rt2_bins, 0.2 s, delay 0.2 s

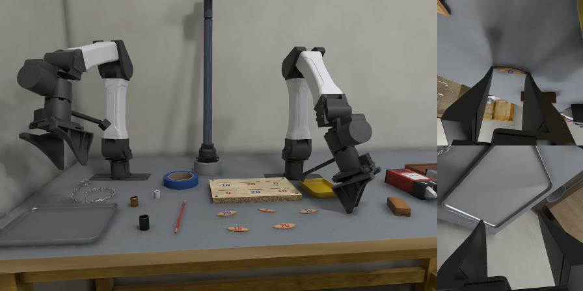R 350 -314 134, 42 8 -90, 35 91 24, 75. L 328 382 14, 31 39 -87, -78 63 0, 46. Camera 1044 43 334, -98 0 -22, 0 100 0

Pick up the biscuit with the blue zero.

0 128 149 129 135 127 142 143 124 126 139 128 130 125 103
